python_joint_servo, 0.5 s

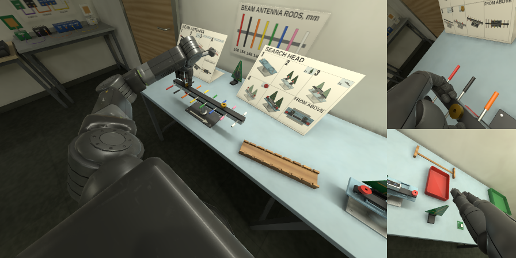R joints 82 100 -41 122 -96 100 -140, 297 -480 322, -8 -7 -99, 92 -39 -5, 30, tips 56 104 75, 27 143 97, 4 153 102, -18 144 97, -40 123 85. L joints 56 67 -42 96 41 -102 79, 473 520 150, -1 0 -100, -39 -92 1, 43, tips 15 -18 124, 23 -76 125, 6 -76 125, -10 -40 66, -22 -40 59. Torso joints 298. Base. Head 45 50. Camera 62 54 542, 42 45 -79, 70 -71 -3
right.servo_j([1.430, 1.745, -0.721, 2.122, -1.669, 1.753, -2.452])
right.gripper.move(0.030)
right.move_thumb(0.056, 0.104, 0.075)
right.move_index(0.027, 0.143, 0.097)
right.move_middle(0.004, 0.153, 0.102)
right.move_ring(-0.018, 0.144, 0.097)
right.move_little(-0.040, 0.123, 0.085)
left.servo_j([0.985, 1.177, -0.732, 1.680, 0.711, -1.778, 1.382])
left.gripper.move(0.043)
left.move_thumb(0.015, -0.018, 0.124)
left.move_index(0.023, -0.076, 0.125)
left.move_middle(0.006, -0.076, 0.125)
left.move_ring(-0.010, -0.040, 0.066)
left.move_little(-0.022, -0.040, 0.059)
torso.move(0.298)
base.move(0.000, 0.000, 0.000)
head.move(0.780, 0.880)

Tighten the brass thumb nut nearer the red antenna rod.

right.gripper.move(0.029)
right.move_thumb(0.056, 0.104, 0.074)
left.servo_j([0.977, 1.181, -0.731, 1.689, 0.712, -1.776, 1.389])
left.move_ring(-0.010, -0.041, 0.066)
left.move_little(-0.021, -0.040, 0.059)
